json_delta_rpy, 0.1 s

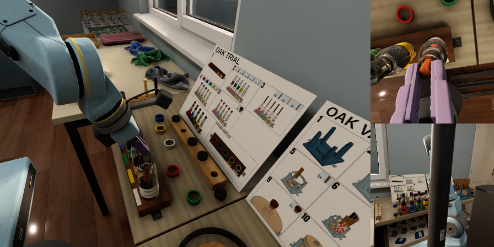R 507 -133 188, 41 0 -91, 2 -100 1, 12. Base. Camera 460 -444 477, 33 73 -60, 91 -41 1

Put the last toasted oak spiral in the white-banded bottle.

{"arm": {"grip": 0.32}}
